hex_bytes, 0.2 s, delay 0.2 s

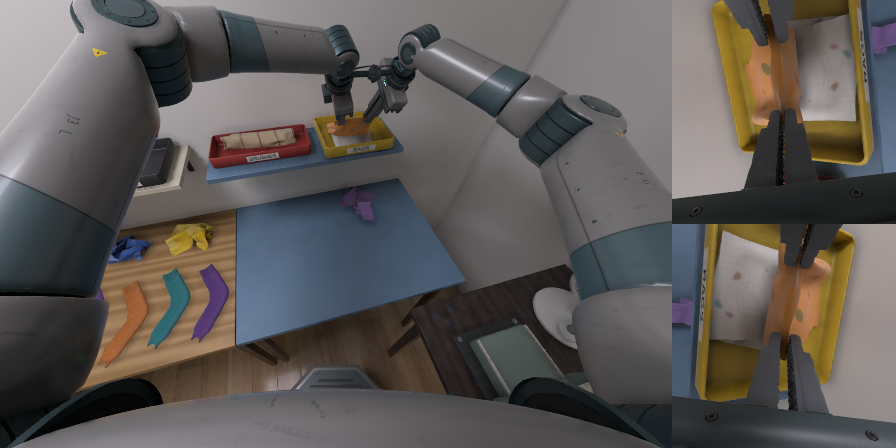R 106 367 735, -30 83 47, -21 -54 82, 9. L 14 364 711, 3 83 56, 20 54 -82, 3. Base. Head 0 52. Camera 807, 0 79 62, 100 0 0

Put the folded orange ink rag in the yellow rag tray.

7F578085B83D81B7FCF6E7F78808627C38027F3FF6800800800800800
